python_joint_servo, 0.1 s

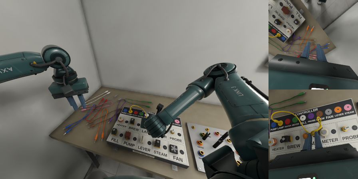R joints 98 44 -128 139 -138 91 -41, 367 -231 87, 49 -33 -81, -56 -83 -1, 11. L joints 105 29 -92 95 -77 94 -113, 459 96 257, 0 0 -100, 0 100 0, 22. Torso joints 441. Base. Head -20 34. Camera 112 -30 537, 77 -28 -56, -34 -94 0
right.servo_j([1.719, 0.761, -2.232, 2.431, -2.401, 1.587, -0.723])
right.gripper.move(0.011)
left.servo_j([1.835, 0.506, -1.604, 1.663, -1.336, 1.645, -1.981])
left.gripper.move(0.022)
torso.move(0.441)
base.move(0.000, 0.000, 0.000)
head.move(-0.352, 0.600)

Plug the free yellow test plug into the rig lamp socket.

right.servo_j([1.733, 0.794, -2.271, 2.454, -2.468, 1.539, -0.792])
right.gripper.move(0.000)
head.move(-0.353, 0.599)
